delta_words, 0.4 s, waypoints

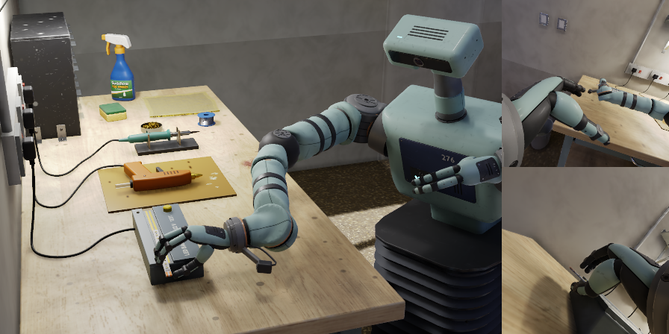R -152 622 1064, -74 64 -21, -62 -77 -18, 30, tips 13 18 104, 18 60 105, 4 61 105. L 313 487 1125, -69 46 56, 66 9 74, 81, tips 13 10 103, 18 -89 104, 3 -89 105. Camera 1551, -1 38 93, 100 1 0

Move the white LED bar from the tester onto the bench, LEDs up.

R left 2 down 1 near 1 close 14t500507500i500493500m500492500 L right 0 tipaway 0
